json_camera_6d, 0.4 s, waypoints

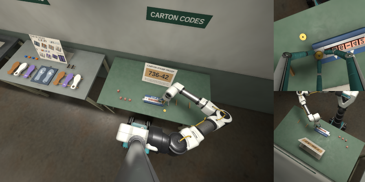R 286 119 1087, 1 37 93, -47 -82 33, 35, tips 0 -24 199, 21 12 199, -20 12 200. Base. Camera 1121, -1 -38 -93
{"arm": {"position": [0.286, 0.119, 1.087], "rotation": [-0.885, 0.434, -0.168, -0.465, -0.820, 0.334], "gripper": 0.035, "thumb": [0.000, -0.024, 0.199], "index": [0.021, 0.012, 0.199], "middle": [-0.020, 0.012, 0.200]}, "base": [0.000, 0.000, 0.000]}

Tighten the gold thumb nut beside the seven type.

{"arm": {"position": [0.286, 0.120, 1.090], "rotation": [-0.933, 0.336, -0.130, -0.360, -0.864, 0.352], "gripper": 0.023, "thumb": [0.000, -0.017, 0.199], "index": [0.014, 0.008, 0.199], "middle": [-0.013, 0.007, 0.199]}, "base": [0.000, 0.000, 0.000]}
